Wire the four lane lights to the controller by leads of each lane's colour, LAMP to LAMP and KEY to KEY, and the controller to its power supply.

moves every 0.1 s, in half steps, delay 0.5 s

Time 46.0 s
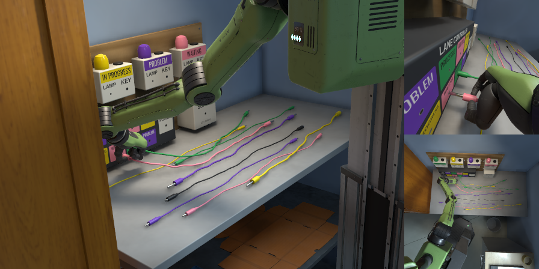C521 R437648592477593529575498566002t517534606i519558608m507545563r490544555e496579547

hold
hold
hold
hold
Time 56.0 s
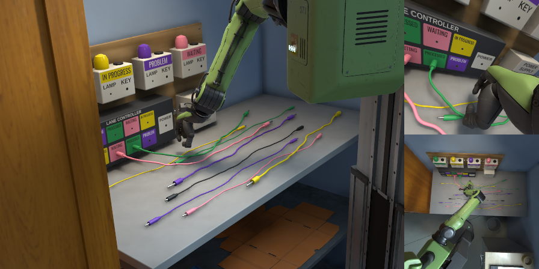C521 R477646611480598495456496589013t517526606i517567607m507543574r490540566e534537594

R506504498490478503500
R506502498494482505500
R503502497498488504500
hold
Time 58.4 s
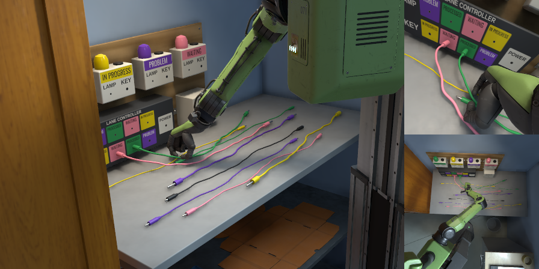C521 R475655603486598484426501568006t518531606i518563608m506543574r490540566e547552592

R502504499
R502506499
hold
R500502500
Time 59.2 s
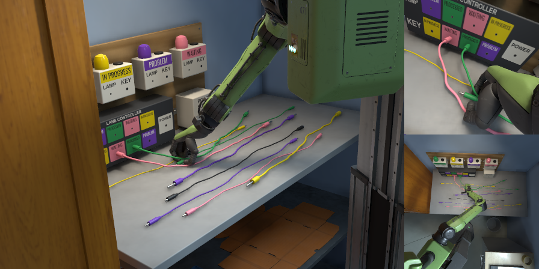C521 R477658601484596479426503568007t518531606i518563608m506543574r490540566e550556590

Rt499504501i500495500
R500504500
R500506500500500503500t500504500i501495500
Ri501495500m501500501
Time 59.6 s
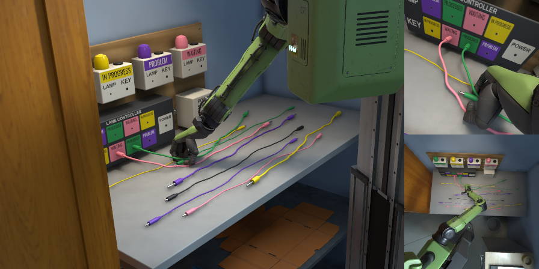C521 R477658601484596479426503568007t518531606i518563608m506543574r490540566e550556590

R503506500500500500500i500499500
Rt500502500i500501500
Rt500499499i500498499
Rt500502498i500495498m500500498r500500498
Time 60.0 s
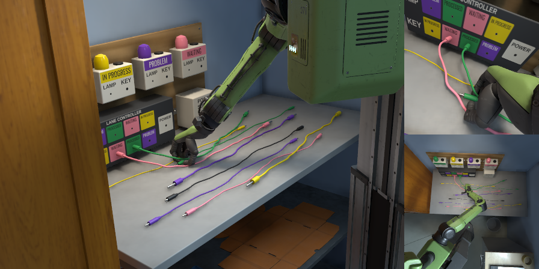C521 R476658601484596479426503568004t517533607i518561608m506544574r490540566e550556590

Rt500505497i501492497m500500497r500500497
Rt500506497i501492497m500500497
Rm500500497r500500497
R500496500t500507497m500500497r500500497
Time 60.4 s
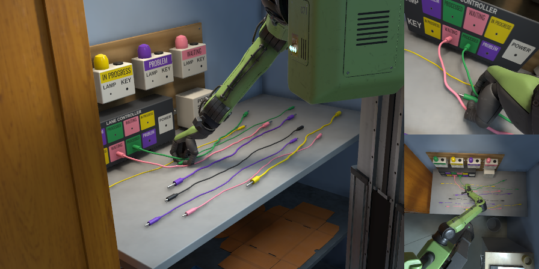C521 R476658601484596479426502568001t518535606i519559608m507544574r490540566e550557590

R500490500499500498500i501493497m500500497
R498486501497500497500t500505498i501494497m500500497r500500497
R498482501499502496500t501503499i501496499m500500497
R500478503500502494500m500500497r500501497
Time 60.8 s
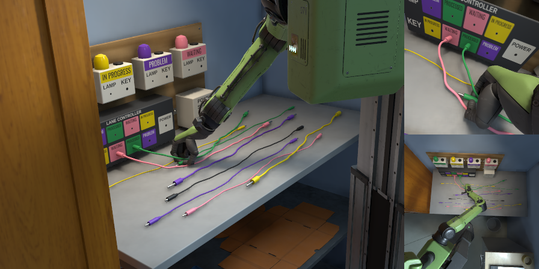C521 R476659601484596479426502568000t518535605i519556607m507544571r490540563e550557590

R500476503504504492500t500503499m500501498
R498474504508506491500r500502499
R495470504509510489500
R494470500511510491500
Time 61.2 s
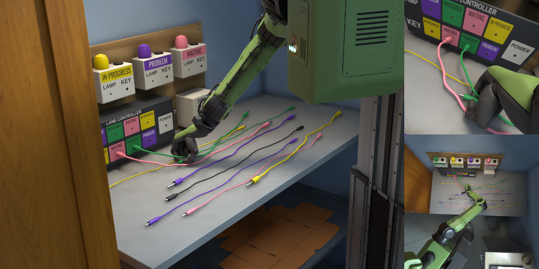C521 R477657601485596478426504568000t518536605i519556607m507544568r490540560e549554591

R494476490512512493500t500504499
R490476485514522507500
R482476484515532521500
R479476481513540528500t501505498i501495498
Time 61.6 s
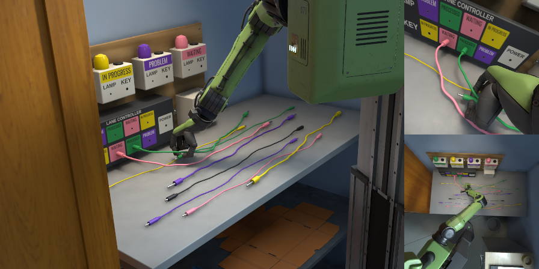C521 R477652602489598481429506570000t518535606i519556608m507545565r490542557e542545593

R477480475512546527500t501504498i500496498
R469480469508552525500t501505497i501495497m500500499r500500499
R462476467501556523500t501506497i501494497
R461472470497556521500t501507497
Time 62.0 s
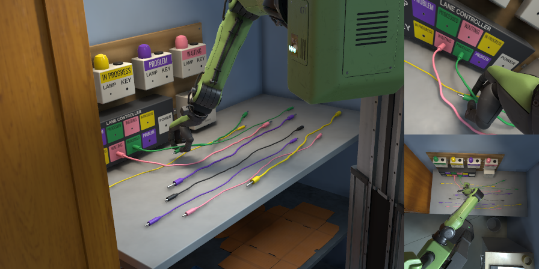C521 R475647601490599491437501578000t517535606i519556608m507545565r490543557e531536594

R464470470494556521500i501493496m500500499
R466470471493558519500t501508496i501492495
R466472471490558516500t501507497i501493496r500501499
R464472470490554513500t501508496i501492496
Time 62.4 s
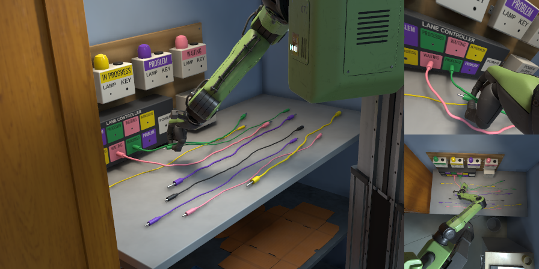C521 R469642597471595505468485593000t517535606i519556608m507545564r490543557e546555590

R466470469489550509500
R469470469490546506500
R471472472490540503500t501508496
R475476474490532501500
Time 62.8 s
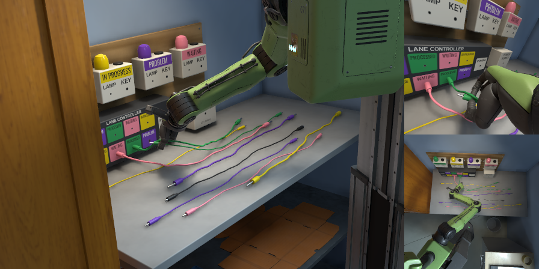C521 R461636590461591516511487599000t518536606i520556608m507545563r490543556e544574580

R479480478492524499500
R490486488
R499492496500504500500t501508496i501490494
hold
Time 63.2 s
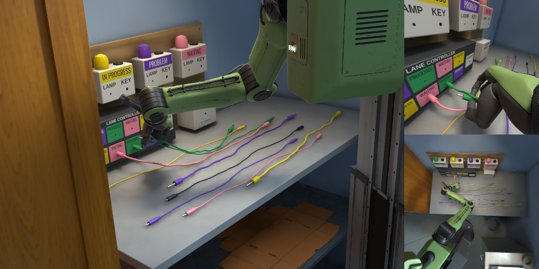C521 R454632585462590522543496590000t518536606i520556609m507545563r490544556e531586568

hold
R486504512499504498500
R471510524497508497500
R466514531495512497500
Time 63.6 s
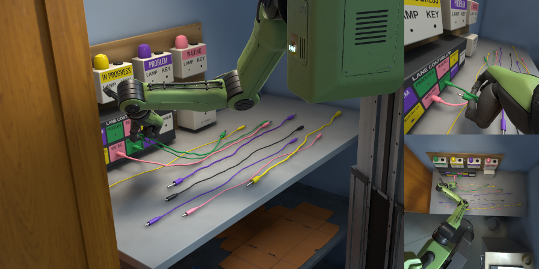C521 R449628580466591523562503578000t518536606i520557610m507545563r490544556e521589561

R466516531495512497500
R469516531493510498500
R469514529493510498500t501506497i500493496
R475512523493508498500t500504498i499495497
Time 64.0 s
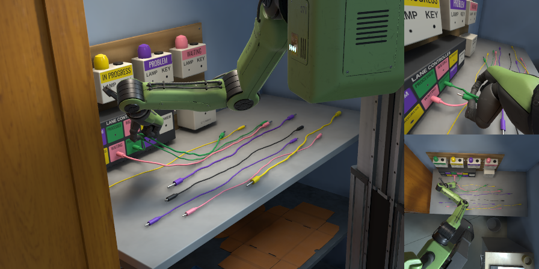C521 R448628581467591524563503577000t518536606i520556609m507545563r490544556e520588561

R482508515495506497500m500500501r500499501
R491504508r500499502
Rm500500502
hold
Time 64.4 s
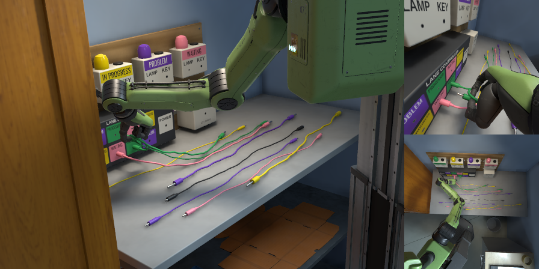C521 R441631587471593522570504572000t518536606i520556609m507545563r490544556e511586558

hold
R494498505498502501500
R487498513
R484498516498502501500
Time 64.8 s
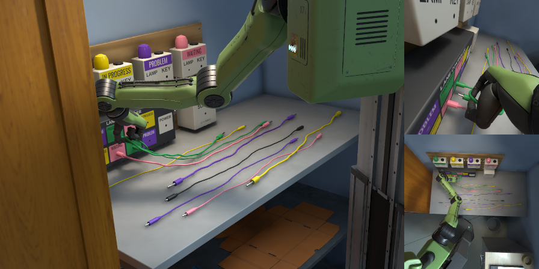C521 R437633591474595519573506568000t517536606i518556609m507545564r490543556e504584555

R487500513498504501500
R489500509
R492500506498500501500
R494498505
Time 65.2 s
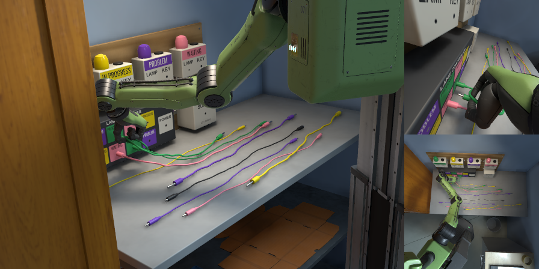C521 R437633591474595519573506568000t517536606i518556609m507545565r490543557e504583555

R495498504
R497500503
hold
R498496501
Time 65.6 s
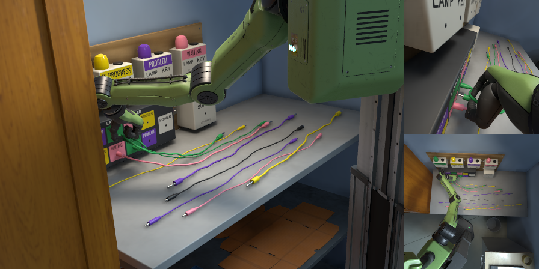C521 R434633594473595518575508566000t517536606i518556609m507545565r490543557e500581555

R498494501
hold
R500498500t501505498i501494497
Rt501506497i501493496m500500499r500500499
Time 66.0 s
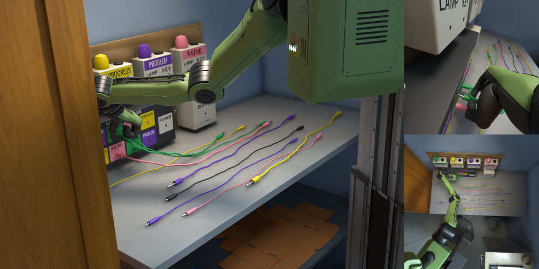C521 R433633595473595518574509566000t517536606i518556609m507545565r490543557e499580555

Rt501507497
Rt501506497
Rt502510495i502490494
Rt502513493i503488492
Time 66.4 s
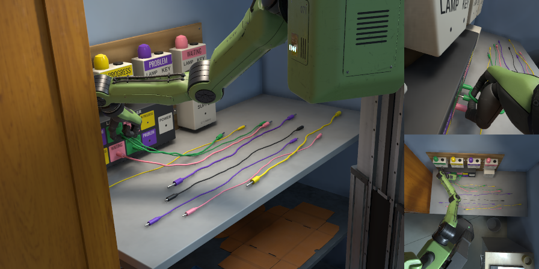C521 R433632595473595518574509566000t517536606i518556609m507545565r490543557e499580555

R497498503m500500499
R495498504498500501500
R492500506t502514493i503487492r500501499
R492500506t503516491i504485490
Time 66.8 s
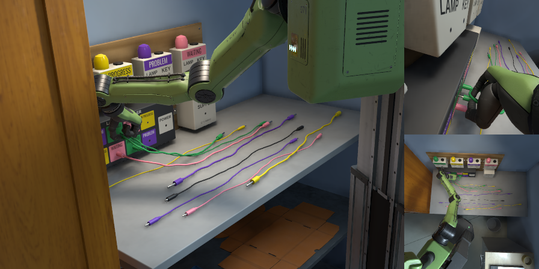C521 R433632595473595518574509566000t517536606i518556609m507545564r490543557e499580555

Rt504518489i504483488
Rt504520487i504481486
Rt504523485i505479484
Rt505524483i506477482
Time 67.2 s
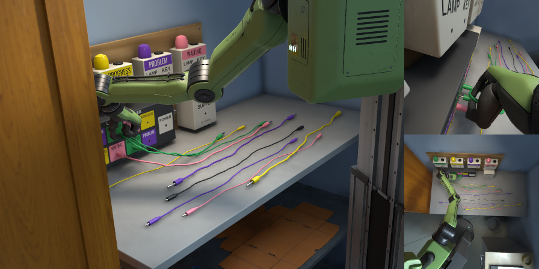C521 R433632595473595517574509566000t516536606i519556608m507545563r490543557e499580555

R498498504501500502500
R495498507501500504500
R492498509502500506500
R489496512504500507500
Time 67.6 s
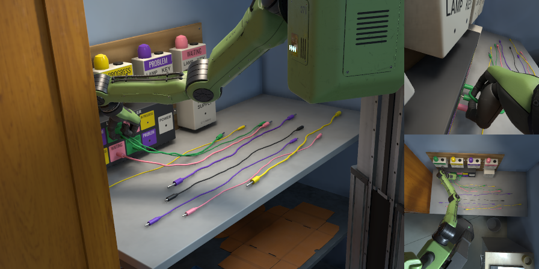C521 R432632596472595517574510566000t516536606i519555608m507545563r490544556e498579555

R486496514502500506500
R484496516500500506500
R483498517
R486498514t506524482i506476481
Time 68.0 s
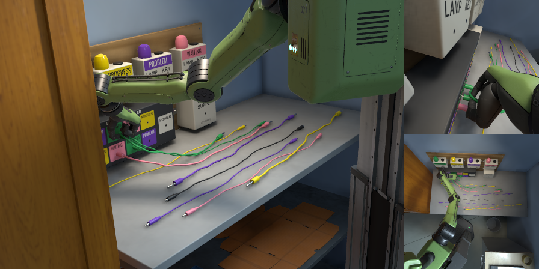C521 R432632596471594518574510567000t516537606i519555608m507545563r490544556e499580555

hold
hold
R495498507t506522485i505479484r500499501
R498498501502500499500t505511494i503490492m499499504r500498504
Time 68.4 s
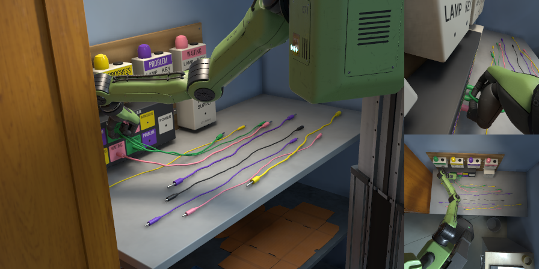C521 R430632597468593519574512567000t515537606i518556609m507545563r490544556e499579555

R500498500t503496499i499505498m499500506r500497509
R498496501t502490501i498511499m500498508r500499507
R504486499503500500500t501488502i492512498m500499508r500499506
R515476490506500498500i496510500m500500506
R526470481506500495500t500497500i498503500r500499502
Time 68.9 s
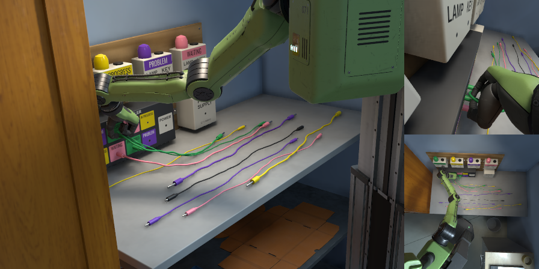C521 R430632597467593519574513567000t514537606i518556609m507545563r490543556e498579555

R530470477506502495500
R530474477507502496500
R526480481506502498500t500501499i500499500
R517488489503500497500i500499500
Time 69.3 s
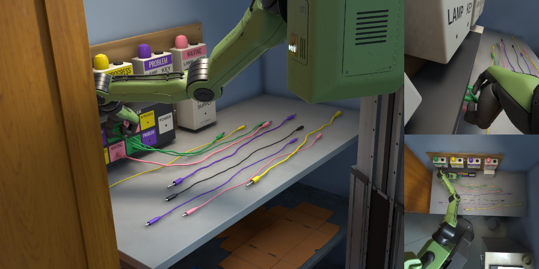C521 R430631597468593519574512566006t517532606i519562607m506543570r490541564e499580556

hold
hold
hold
R503484497505496506500t500498500i500502500
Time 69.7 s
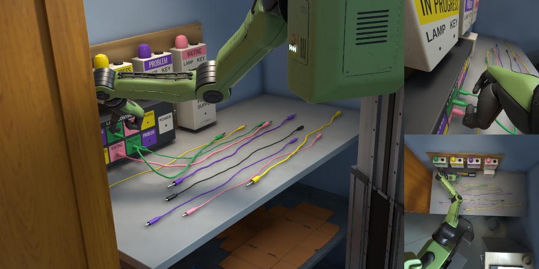C521 R436624593470592524574506566014t517526607i517568608m506544575r490540566e505582558

R509466492512490511500
R517458489516484513500i500501500
R521462485517476514500
R526480481517466511500
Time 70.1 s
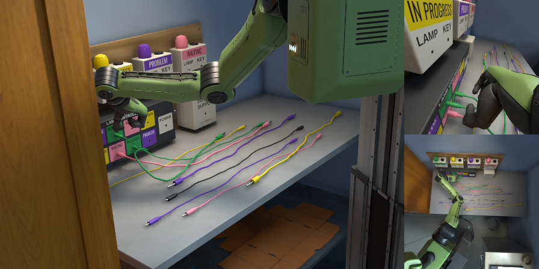C521 R438623592471592526575504567013t517527606i517568608m506544575r490540566e506582559

R530502477515456506500
R535522473513448500500
R537534469510442494500
R537538469508442488500
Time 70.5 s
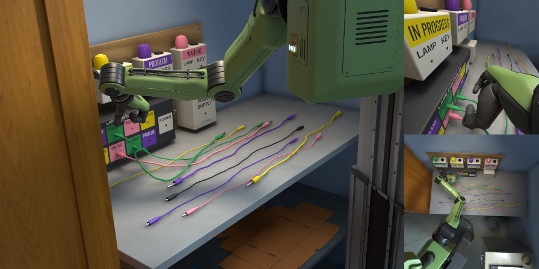C521 R440617591464588530570504572016t517525606i517569608m506544575r490540566e512582563

R534538469507442486500
R532540470506442485500
R534540469504442483500
R534538469503442482500
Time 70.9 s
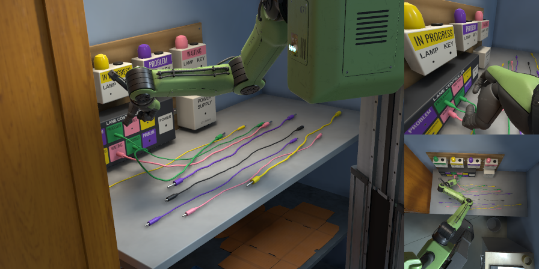C521 R446616586451583526544498590016t517525606i517569608m506544575r490540566e528580573

R532538470502444480500
R532538470502444480500
R531538471499444480500
R529536473496448483500
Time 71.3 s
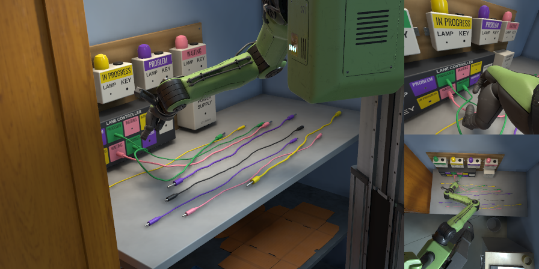C521 R453624579451586510502490600016t517525606i517569608m506544575r490540566e541571582

R529534476493452482500
R528530477491458486500
R523524481491464486500
R518518485491470489500
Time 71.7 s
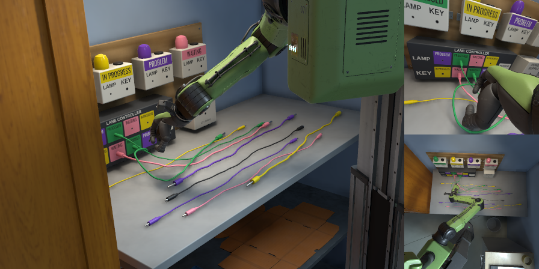C521 R461632573463593493460491591016t517525606i517569608m506544575r490540566e545558589

R514512488492476491500
R508508494
R503502497499496498500
hold
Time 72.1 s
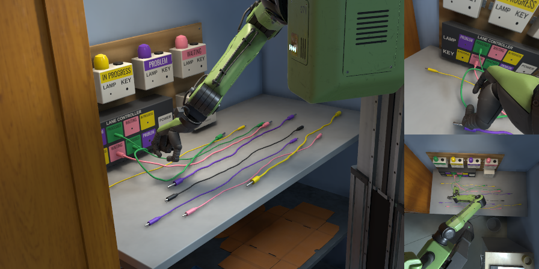C521 R467640567479595479430501572016t517525606i517569608m506544575r490540566e542548593

hold
B500500499
B500500489
B500500473
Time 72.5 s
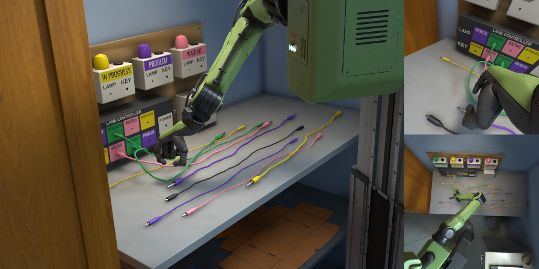C521 R471642564489595471419508559016t517525606i517569608m506544575r490540566e538542594

R501500502 B500500461
B500500463
B500500478
hold
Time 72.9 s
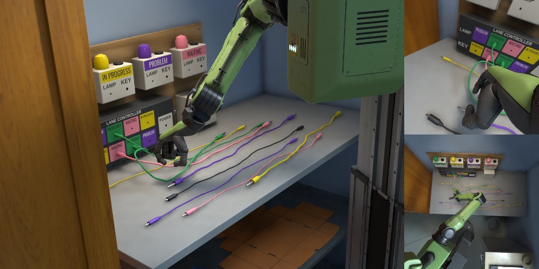C521 R471642564489595471419509558016t517525606i517569608m506544575r490540566e538542594

hold
hold
hold
hold
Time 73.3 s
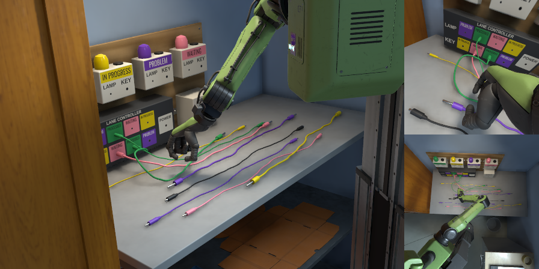C521 R480643573487595472425509565016t517525606i517569608m506544575r490540566e549542596

R502500499
hold
hold
hold
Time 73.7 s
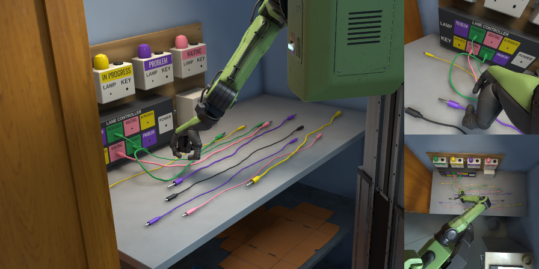C521 R480643574486595472426509566016t517525606i517569608m506544575r490540566e551542597

hold
R500506500e500506500
R500520500e500520500
R500532500e500532500
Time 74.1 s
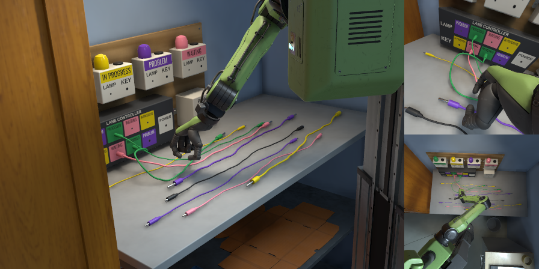C521 R481643574486595472426509566016t517525606i517569608m506544575r490540566e551542597

R499532498e498532501
R499520498e497520500
Re498506501
hold
hold
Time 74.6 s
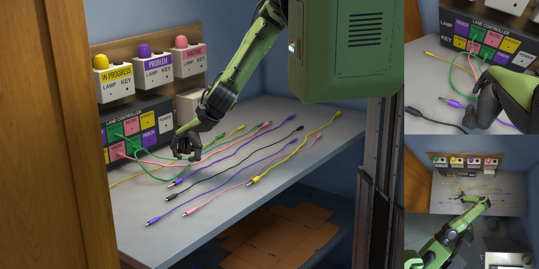C521 R481644574487595472426509566016t517525606i517569608m506544575r490540566e551544597

hold
hold
R501498502
R501498502502500499500
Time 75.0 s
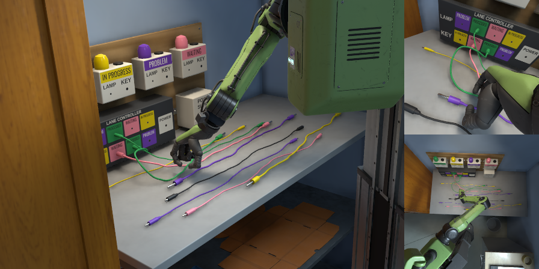C521 R480649574486595472426509566016t517525606i517569608m506544575r490540566e551549597

hold
hold
R500500500
hold
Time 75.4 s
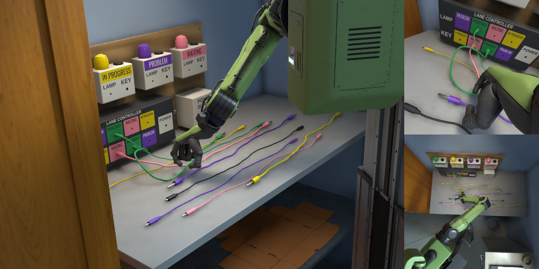C521 R481649574487595472426509566016t517525606i517569608m506544575r490540566e551549597

Rt500501500
R494500492501498504500t500504499i500496499m500500499r500500499
R487502482499496508500t500502500i500498500r500501500
R482504476499496511500t500505499i500495499r500500499
R481506474499496511500t500498500i500500501r500500501
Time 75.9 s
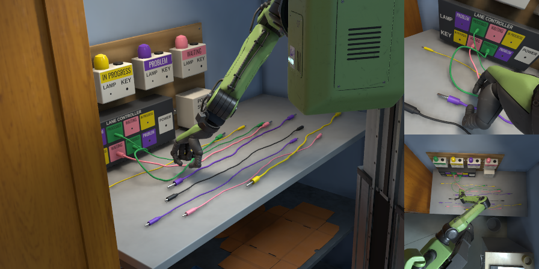C521 R481649574487595473426509566016t517525606i517569608m506544575r490540566e550548597

R485512479499496511500t500499500m500500501
R487518485499496508500
R492524491500498506500i500501500
R496528495500500506500
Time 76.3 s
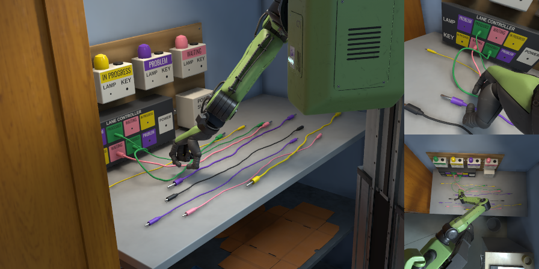C521 R479649572484595473424506565012t517528606i517567607m506544574r490540565e554552596

R499528498498500504500
R500522500495500504500
R500516500
R500512500497500503500
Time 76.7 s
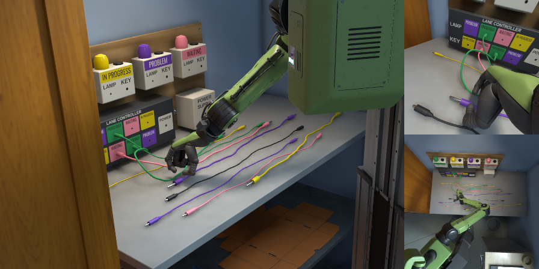C521 R476652568478593472422501563013t517527606i517567608m506544574r490540566e562565591

hold
hold
hold
hold
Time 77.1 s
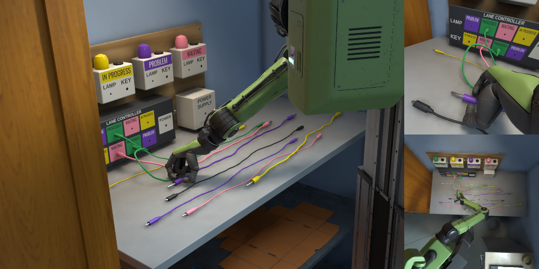C521 R476657568476592470422500563013t517527606i517567608m506544575r490540566e566573585

hold
hold
Rt500504500i500496500
Ri500495500
